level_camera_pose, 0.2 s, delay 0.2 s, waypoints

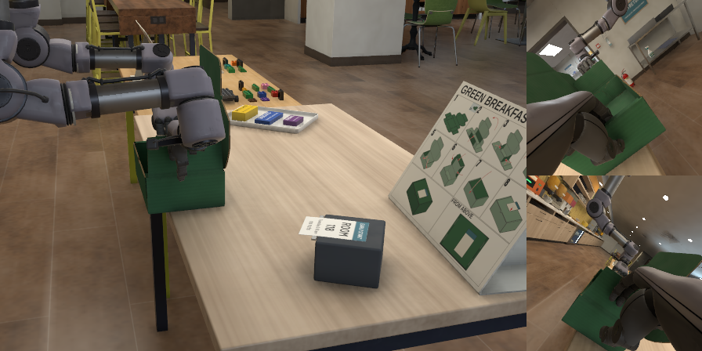R -164 423 1179, -12 91 41, -25 -42 87, 42, tips 15 18 124, 23 75 125, 5 75 125, -11 40 66, -27 37 60. L -235 493 1463, 10 96 -26, -26 28 93, 5, tips 16 -35 123, 21 -55 125, 5 -55 126, -12 -44 55, -28 -40 51. Base. Camera 1345, 0 35 94, 100 -1 0
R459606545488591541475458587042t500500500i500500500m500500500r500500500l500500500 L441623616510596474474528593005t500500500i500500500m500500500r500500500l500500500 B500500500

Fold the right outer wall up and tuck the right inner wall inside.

R456609555489592537475461589042t500499500m500501500 L440626615508596474473527592000t501489497i500506498m500507497r500501500l500501501
